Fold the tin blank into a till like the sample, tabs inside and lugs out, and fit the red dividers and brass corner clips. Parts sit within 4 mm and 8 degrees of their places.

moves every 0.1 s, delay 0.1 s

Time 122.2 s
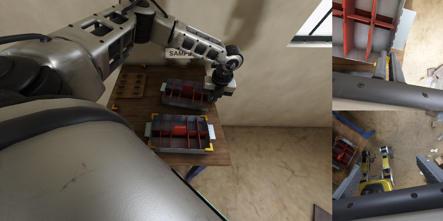C554 R589504249500600500574500433110e595475182 L550607335500600500598500479007e482529340 E542554

hold
hold
hold
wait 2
L498486500
L492475498499501500504
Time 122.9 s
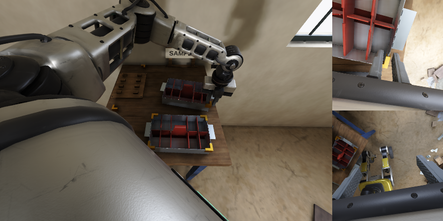C554 R589504249500600500574500433110e595475182 L550607335500600500598500479018e482529340 E542554

L474477493496502502500
L454488487493504504500
L442496484492504504500
L438499483491505504500e447498503
L437500483490505504500e448499498
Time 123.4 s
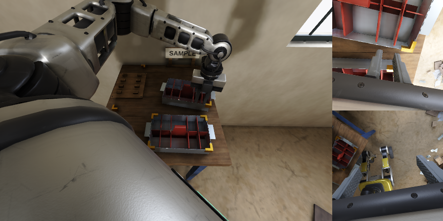C554 R589504249500600500574500433110e595474182 L530599330496599490597501474022e460524343 E542554

L437500482490505504500e447500495
L437500482490505505500
L438499483490505504500
L437502482490504504500
L437500483490504504500
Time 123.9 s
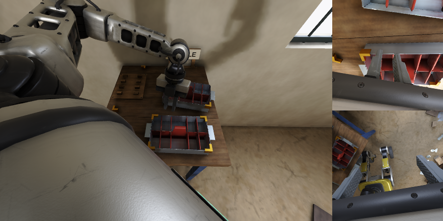C554 R589505249500600500574500433110e596475182 L497600321488596474594502465022e431527336 E542554

L437499483490505504500
L438499483490505503500
L441500483490504503500e454508463
L447503485491503503500e462507463
L463510490494503503500e478505476
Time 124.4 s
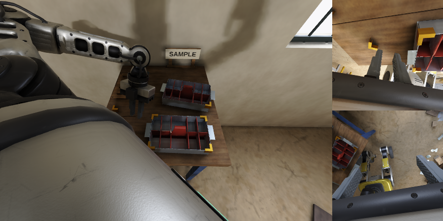C554 R589504249500600500574500433110e595475182 L465598312481589459591500458022e406529318 E542554

L480516495497502502500
L493514498
hold
hold
hold
